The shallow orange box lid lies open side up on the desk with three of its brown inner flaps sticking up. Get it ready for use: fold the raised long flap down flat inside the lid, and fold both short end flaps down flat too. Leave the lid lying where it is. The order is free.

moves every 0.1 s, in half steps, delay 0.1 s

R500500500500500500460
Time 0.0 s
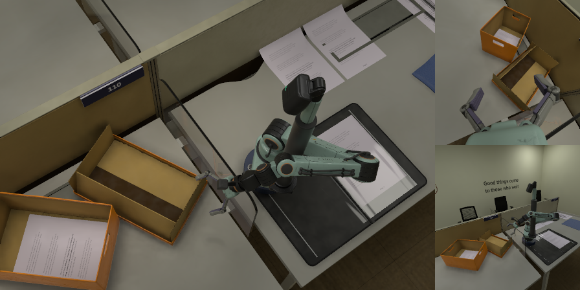C564 R496815366421561494461459583092e601789377

R515500490506508497460
R538500475514520494460
R567504456524532490460
R591508443529538489460
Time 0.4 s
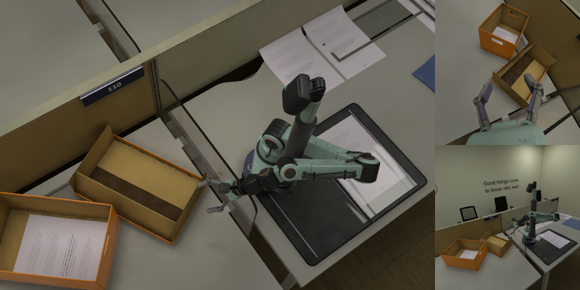C564 R499815364422563500465456583055e602790377

R609514435531540491460
R623520435531542491461
R634524440530542492500
R640524451527540495500
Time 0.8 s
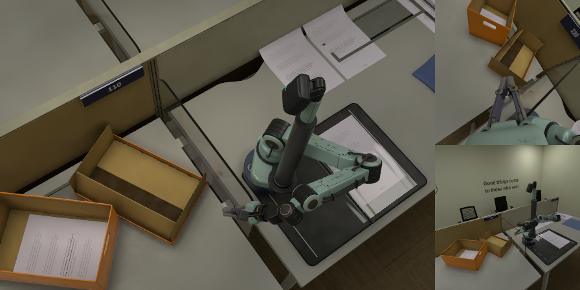C564 R516818355429565527480445581000e604793378

R646522465523536497500
R651518481518532498500
R654516495510528498500
R656512507500524497500
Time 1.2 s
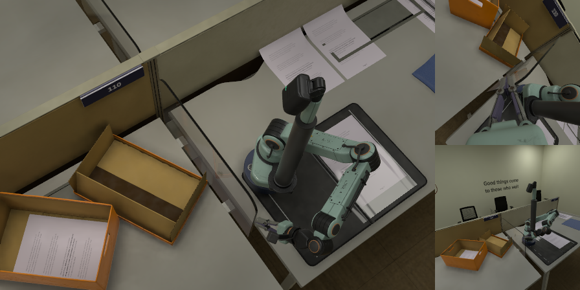C564 R538822349437561548495435576000e600783382

R656512519491520495500
R653512527484518490500
R652514537477514489500
R651514542470512485500
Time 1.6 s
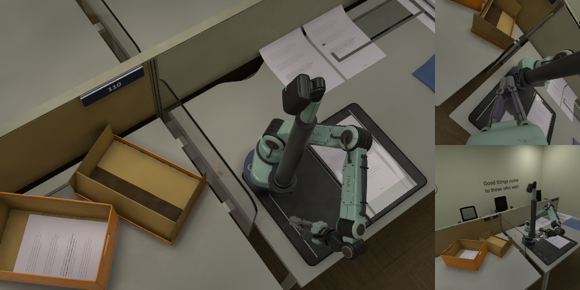C564 R563824352444564552501438578000e591770388

R648514550464508482500
R647514554460506478500
R642514563457504476500
R638512570457502473500
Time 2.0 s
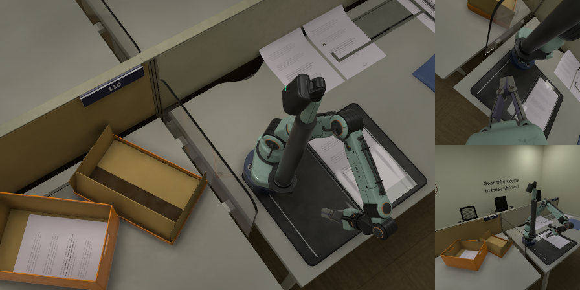C564 R586826359452578541500454589000e584762394

R627504585457500470500
R613492599458498466500
R583470610459498461500e412458560
R547444616464498457500e383456574
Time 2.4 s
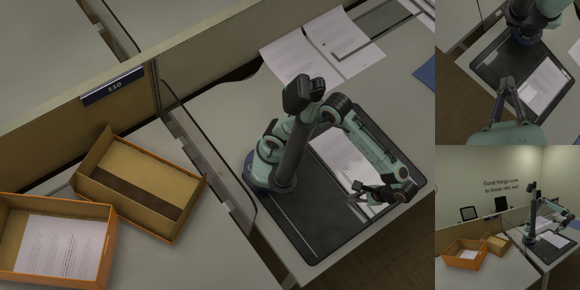C564 R605827372465591521494476597000e577757402

R510416606465498456500
R480392588466498457500
R462378569466496457500
R455368553466496460500
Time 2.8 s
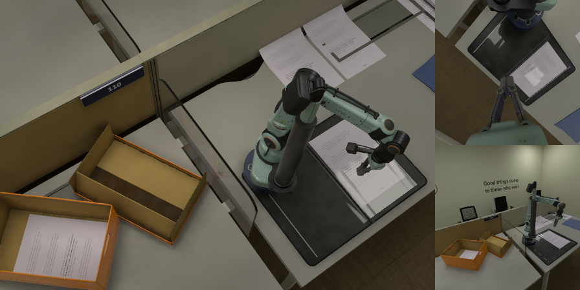C564 R608814388488599502490497599000e558750416

R454362542465496461500
R457358534462498464500
R460356528458498469500
R462354522455498471500
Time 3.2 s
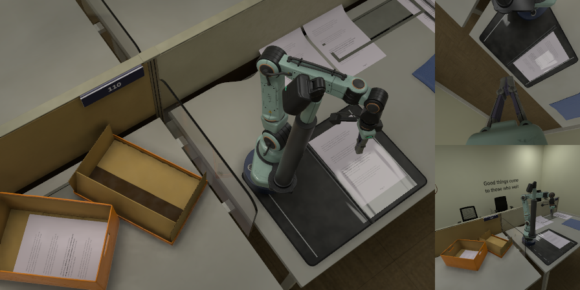C564 R601792395509598483489518598000e539753434

R468354519453500477500
R472352515451502481500
R475350512449504484500
R475348509449504487500
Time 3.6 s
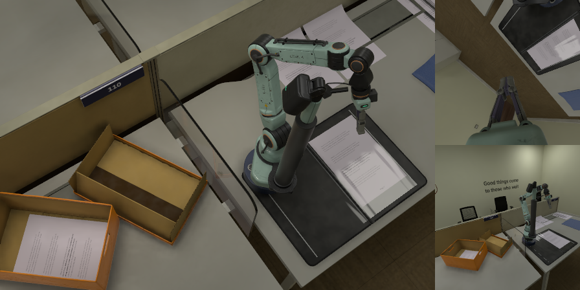C564 R595769398522588459494543590000e534759448

R473348505447506489500
R473348502446506490500
R470350499446506490500
R466350498447506491500
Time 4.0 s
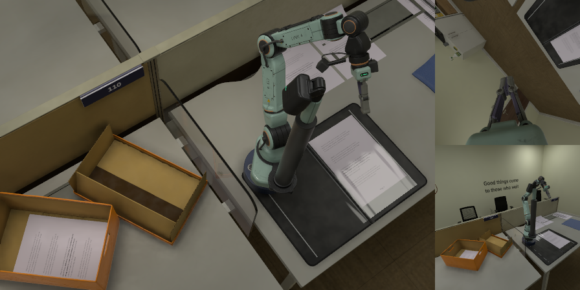C564 R591745399526572435500567574000e541761455

R457352495446508493500
R449354493446508493500
R436360492446510496500
R425366492446512496500
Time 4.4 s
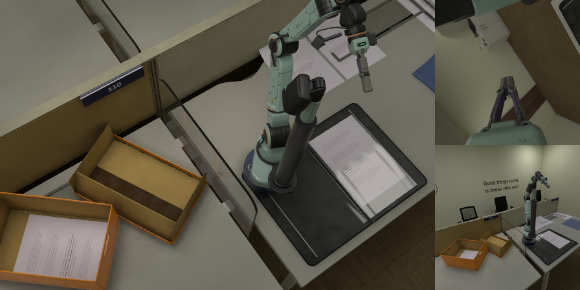C564 R585722399526549417505585552000e548760454

R406378494449516498500
R388394496451520503500
R371416499458526507500
R360442502465532511500
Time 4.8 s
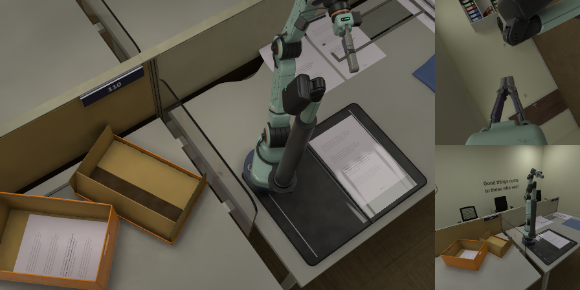C564 R570703399519524405509596526000e550757450

R352466505475538515500
R346488508486542517500
R345510507496542518500
R347530507506544520500
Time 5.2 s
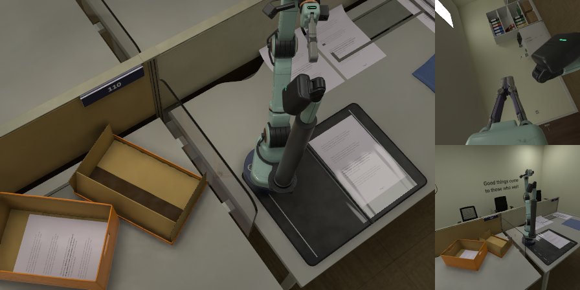C564 R547698400498512401505599512000e548758452

R354554505516542518500
R366576502524542518500
R380598496533540515500
R392614491538538512500
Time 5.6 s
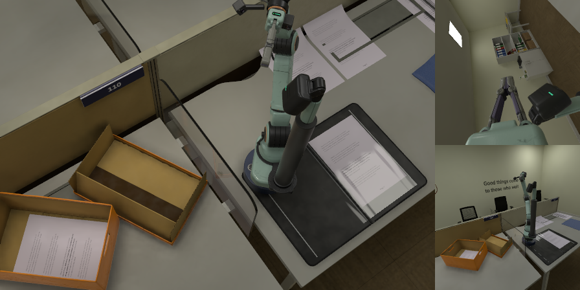C564 R525706401475518405499598519000e549761456

R405626487541534509500
R415632485544532506500
R423636485545528505500
R429638485547526503500
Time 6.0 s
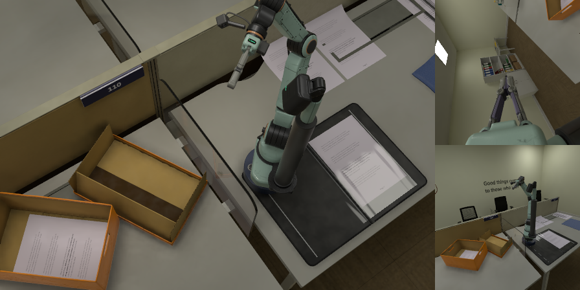C564 R510725398456536417499592540000e561762457

R432638485545524502500e580482413
R435640485545522499500
R433640483544520497500
R432640485544516495500
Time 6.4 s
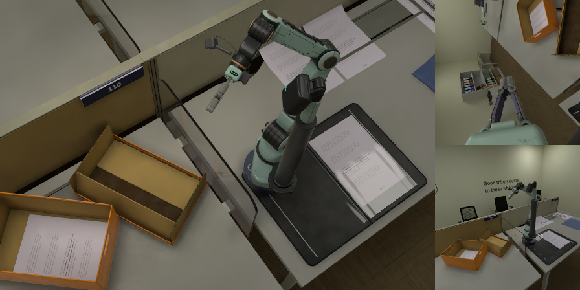C564 R499747396446553435504579561000e574759445

R430638486541512495500
R430638486539508493500
R430636486537506491500
R430636486534502491500
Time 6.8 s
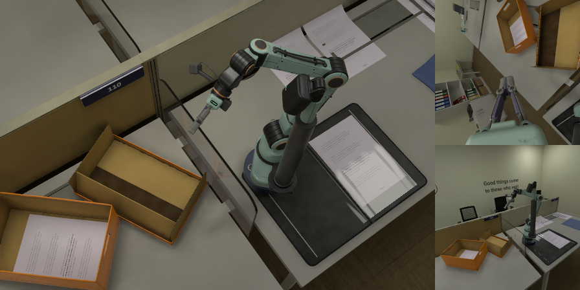C564 R488769393444568452510563577000e578756428

R428634486531500488500
R426634485527496487500
R426632482522494485500
R426632479521492484500
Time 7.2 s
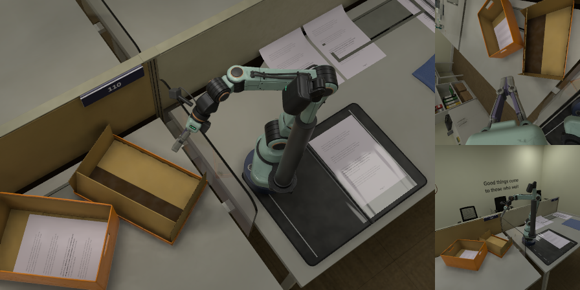C564 R477790391450578464514549586000e570752420

R424630478518492484500
R423628474517492483500
R423626465517492483500
R421622455517492483500
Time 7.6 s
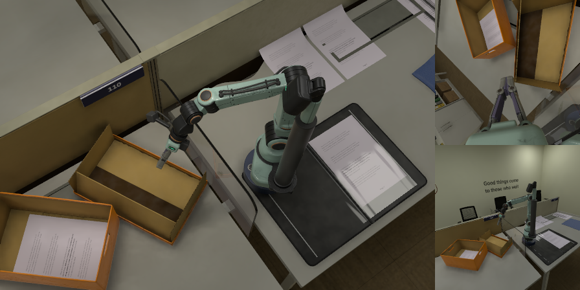C564 R463813387460587471514537592000e546750417

R428618445517494485500
R438612438518496490500
R453598436520498494500
R467582441518500498500
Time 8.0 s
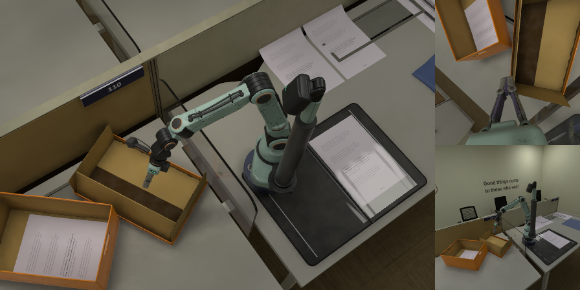C564 R454829379467592477514529595000e530754414

R480558454516500501500
R491534472
hold
hold
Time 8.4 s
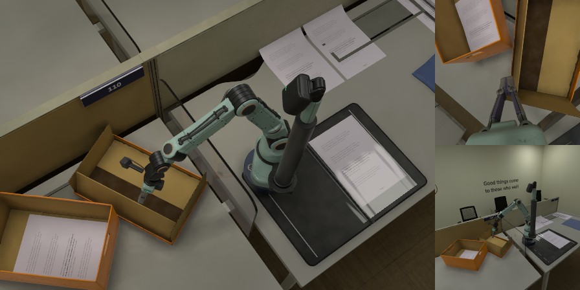C564 R451839373468593485513521597000e519758409

hold
hold
R497520494
R493544490
R487578485
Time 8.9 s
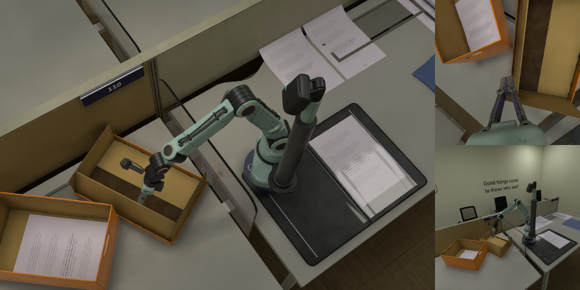C564 R450839372467593485513521597000e519759408

R484600482
R485612483
R490610490
R500592506
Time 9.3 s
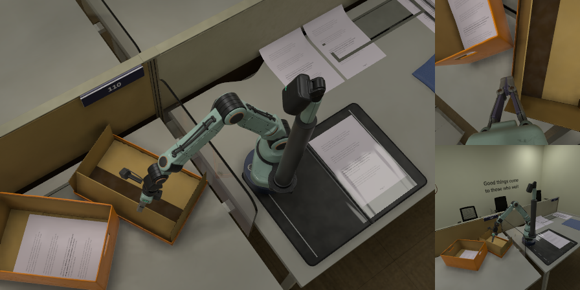C564 R448853370467593485513520597000e511764405

R510570521500502500500
R522554540503502500500
R530548559
R536554567506500500500
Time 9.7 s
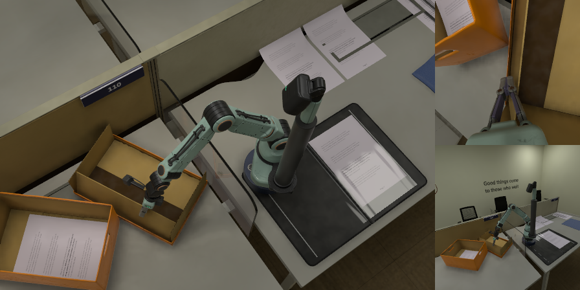C564 R449866372467593485514520597000e505769403

R536562567
R531572560504500498500
R527580550504502498500
R518578536
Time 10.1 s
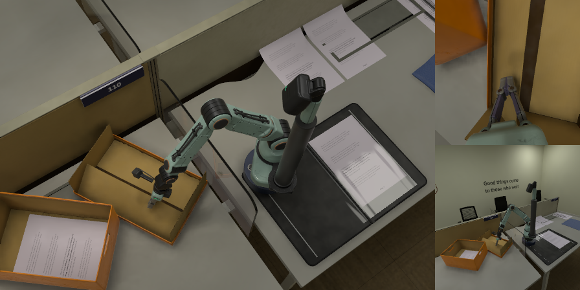C564 R455877383467594488514518597000e501772405

R513572524
R507560513
R503550506
R501532501
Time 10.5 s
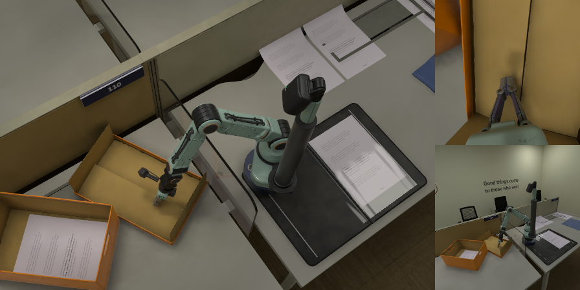C564 R457888387468594489515516598000e495779405

hold
hold
R500508500
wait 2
R503486500500500497500
R508460497
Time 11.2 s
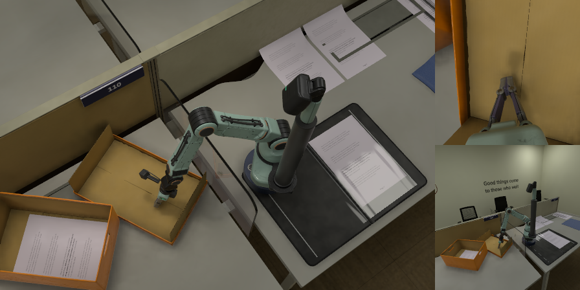C564 R457890387467594489515516598000e495779404

R522422488496502496500
R541392481494506494500
R557378472493508493500
R573374467493508493500
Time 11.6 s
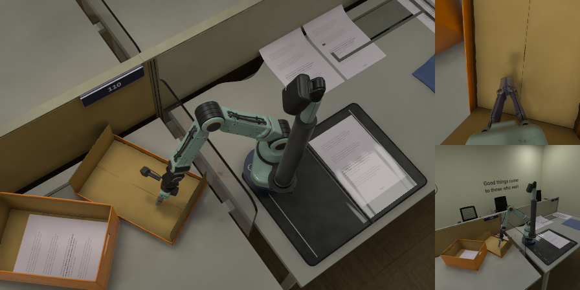C564 R460881386469594488516517597000e501772406

R584380461493508493500
R592390458491508492500
R597416457491508492500
R595446458493506493500
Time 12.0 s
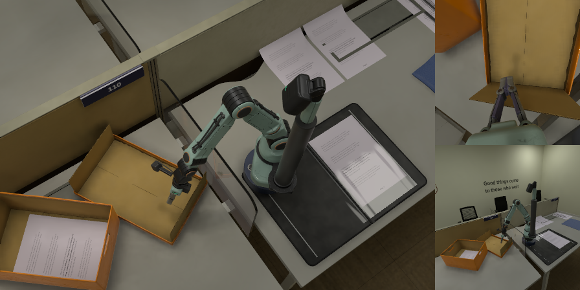C564 R472862380472595485521521595000e519759408

R578492464496504493500
R557532475497504494500
R531564485
R510574496
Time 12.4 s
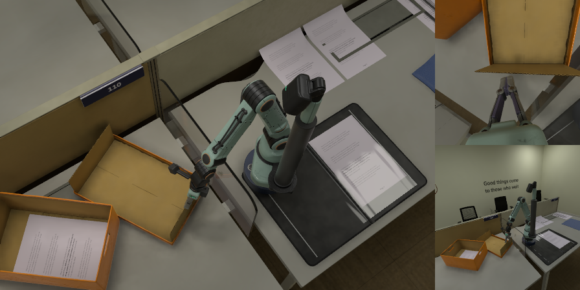C564 R485857374475595483525523594000e529755408

R483560509501500501500
R460536522502500504500
R436524533504500507500
R423524540506502506500
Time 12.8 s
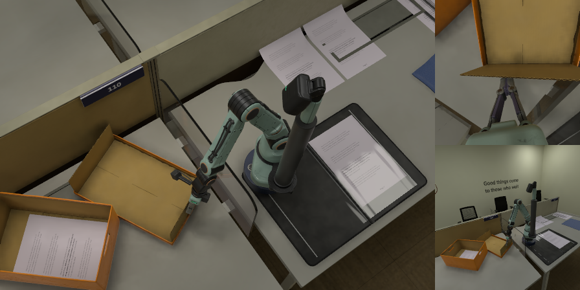C564 R484867375475595483526523594000e520759405

R419538542506502506500
R422552542506502506500
R432566537
R440574531506500506500
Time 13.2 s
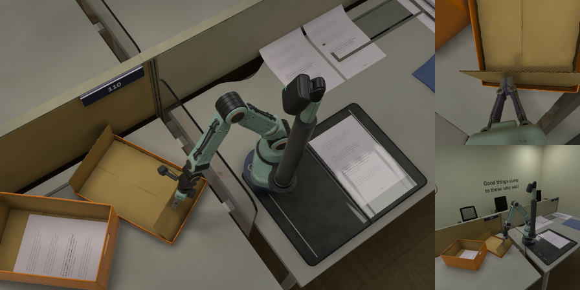C564 R472872381472595486526521594000e511764405

R457576522
R471572516
R486562509500500503500
R493550504
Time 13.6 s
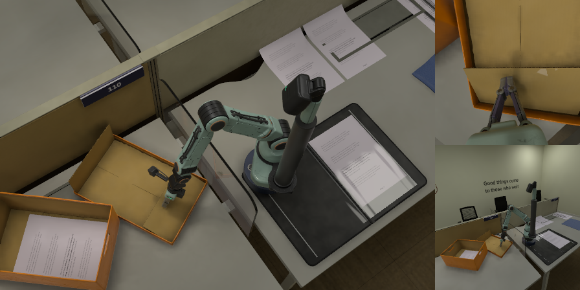C564 R464884385470595489525519595000e500773404

R499534501
hold
R500508500
hold
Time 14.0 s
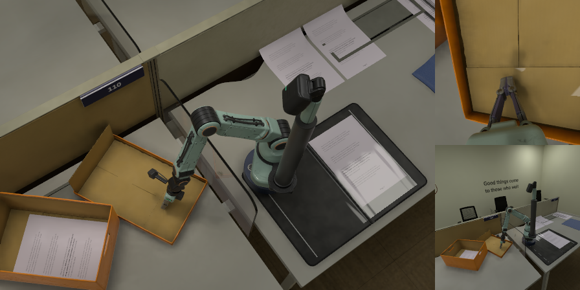C564 R463889386469594488525520595000e496778404

hold
R496484502501502501500
R485462505502502504500
R456438514502502507500
R427426522500502511500
R396426531500502514500
